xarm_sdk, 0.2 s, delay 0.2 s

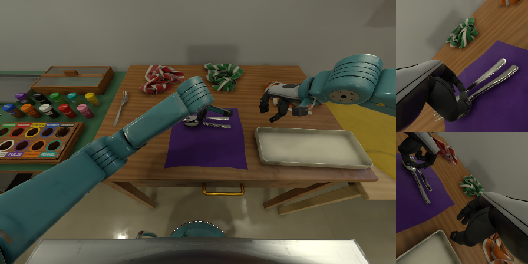R 493 -234 928, 0 0 -100, 94 34 0, 28, tips 15 25 124, 21 68 125, 4 68 125. L 528 -11 866, -1 0 -100, -100 3 1, 0, tips 18 -36 106, 19 -51 108, 7 -44 67. Base. Head 0 55. Camera 165 0 1291, 57 0 -82, 0 -100 0
right.set_servo_cartesian([493.1, -234.2, 927.6, 179.9, -0.2, 110.0])
right.set_gripper_position(246)
right.move_thumb(14.7, 25.5, 124.3)
right.move_index(20.9, 68.1, 125.0)
right.move_middle(3.8, 68.4, 125.2)
left.set_servo_cartesian([528.5, -10.9, 865.9, 179.6, 0.3, -91.9])
left.set_gripper_position(0)
left.move_thumb(17.6, -36.1, 105.7)
left.move_index(19.2, -51.5, 107.6)
left.move_middle(6.7, -44.3, 66.6)
base.move(0.0, 0.0, 0.0)
head.move(0.1, 54.9)

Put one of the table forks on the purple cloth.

right.set_servo_cartesian([493.0, -234.3, 927.6, 179.9, -0.2, 110.0])
right.set_gripper_position(243)
right.move_thumb(14.8, 25.2, 124.3)
right.move_index(20.9, 67.3, 125.1)
right.move_middle(3.7, 68.5, 125.2)
left.set_servo_cartesian([528.5, -28.0, 842.9, 179.8, 3.9, -87.8])
left.move_thumb(18.4, -38.8, 104.5)
left.move_index(19.6, -49.2, 106.2)
left.move_middle(6.7, -44.4, 66.8)
